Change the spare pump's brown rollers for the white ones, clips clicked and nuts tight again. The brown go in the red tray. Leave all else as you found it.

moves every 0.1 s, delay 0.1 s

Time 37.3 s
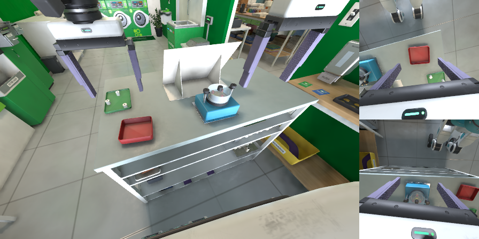C547 R561546328500600500403500477128e612495276 L451555329500600500403500477128e406502271 E486547

hold
B499500497
B497500489
B493500478
R501500499 B490500468
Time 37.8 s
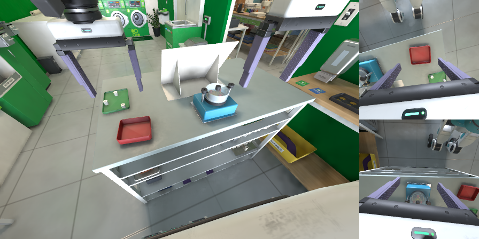C548 R561546328500600500403500477128e613495276 L451555329500600500403500477128e406502271 E486547

B486501458
R501500499 L501500500 B484501449
L501500500 B481501441
B480501435
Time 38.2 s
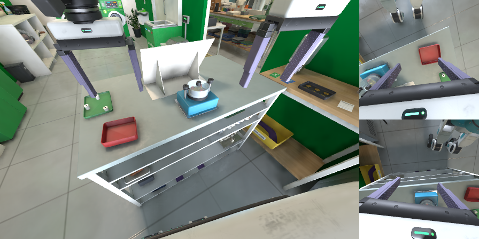C547 R561546328500600500403500477128e613495276 L452555329500600500403500477128e406502271 E486547

R501500500 B478501429
B477502425
L501499500 B476502423
R500499499 B475502423
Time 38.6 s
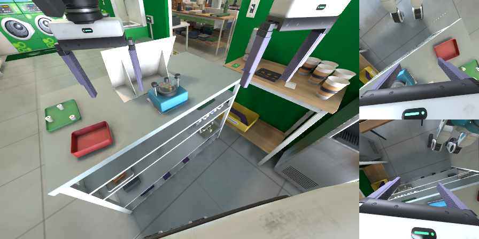C547 R561546328500600500403500477128e613495276 L452555329500600500403500477128e406502271 E486547

L500500500 B476501424
B477501426
B478502429
B479502434
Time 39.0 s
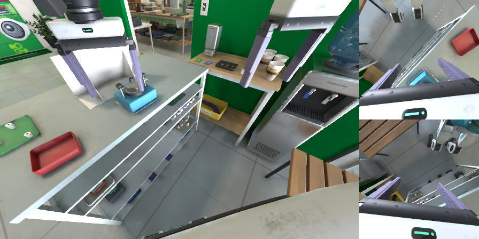C547 R561546328500600500403500477128e613496276 L452555329500600500403500477128e406502271 E486547

B481501441
B484500449
B487500457
R499501501 L499500500 B490501467
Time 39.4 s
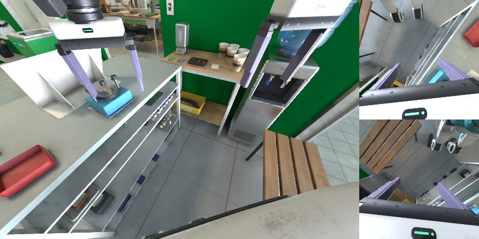C547 R561546328500600500403500477128e613496276 L452555329500600500403500477128e406502271 E486547

B493501477
L498500500 B496500488
R498500501 B502500497
R499500501 B511500503
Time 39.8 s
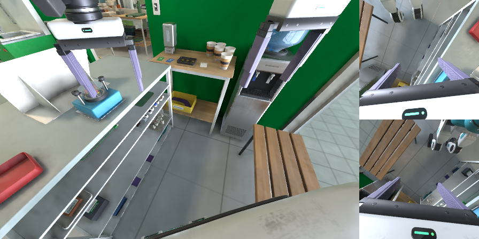C547 R561546328500600500403500477128e612495276 L451554329500600500403500477128e406502271 E486547

B522500505
B534500507
B544500508
B552500510
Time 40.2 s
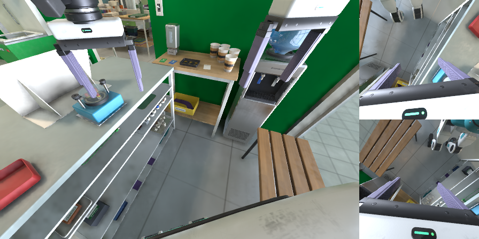C547 R561546328500600500403500477128e612495276 L452554329500600500403500477128e406502271 E486547

L499501501 B558501511
B562501512
B563501512
B563500512
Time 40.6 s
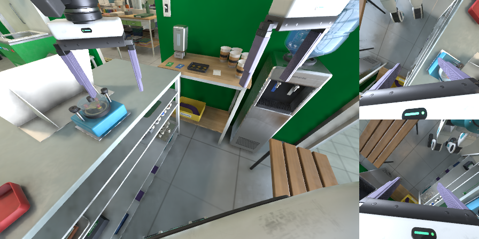C547 R561546328500600500403500477128e612495276 L451555329500600500403500477128e406502271 E486547

B561500512
B556501511
B550501510
B541500508
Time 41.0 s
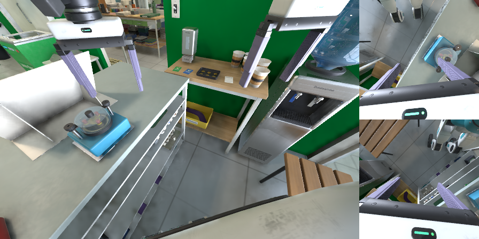C548 R561546328500600500403500477128e613495276 L451555329500600500403500477128e406502271 E486547

B531500506
B521500504
B510500502
hold
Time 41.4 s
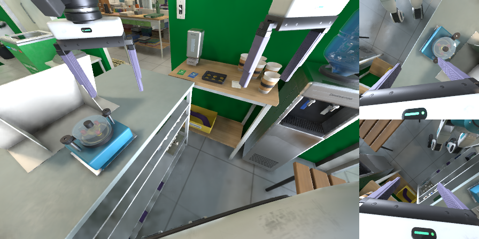C548 R561546328500600500403500477128e613495276 L451555329500600500403500477128e406502271 E486547

hold
hold
hold
hold
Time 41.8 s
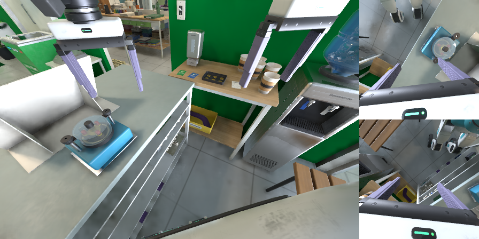C547 R561546328500600500403500477128e612495276 L451555329500600500403500477128e406502271 E486547

E512498
E537495
E570491
E602486
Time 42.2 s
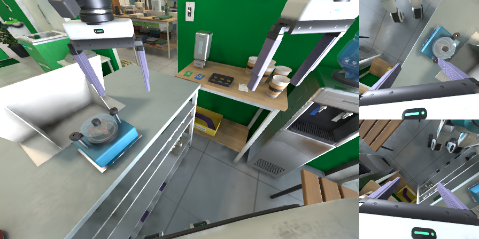C546 R573547319500600500400500490128e618496260 L465555334500600500400500490128e412503283 E494546

E626483
E639481
E639481
E625483
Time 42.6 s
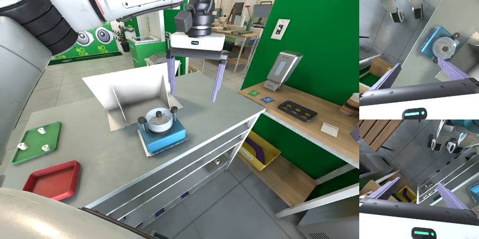C542 R610548263500600500411500546128e615497190 L527557334500600500411500546128e455504320 E527542

E600487
E566491
hold
hold
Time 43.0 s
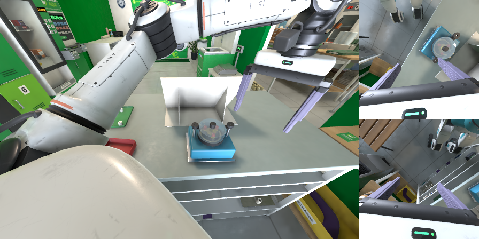C539 R615549222500600500432500574128e595498151 L562558317500600500432500574128e489505329 E547539

hold
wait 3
L500501501500500500460
L498504507500498500460
L495509515500496500460
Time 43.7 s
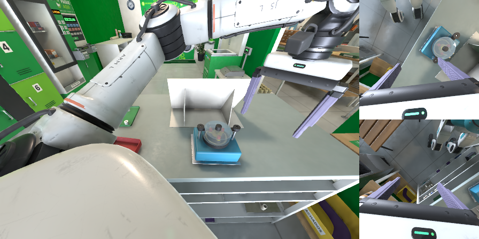C539 R615549220500600500434500575128e593498150 L563558317500600500433500575127e491506330 E548539

L491516523500495500460
L489521530500495500460
L489525533500495500460
L490526531500496500465
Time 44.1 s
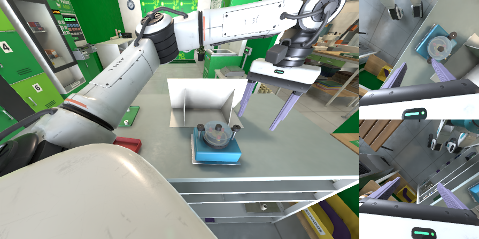C539 R615549220500600500434500575128e593498150 L560566328500600500428500569064e485511335 E548539

L492524523500496500500
L495520514500496500500
L498512506
L500504502
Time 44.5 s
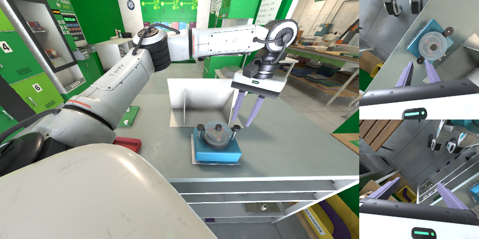C539 R615549220500600500434500575128e593498150 L557576337500600499424500565040e482516338 E548539

L500501500
L500501500
L500501500
hold
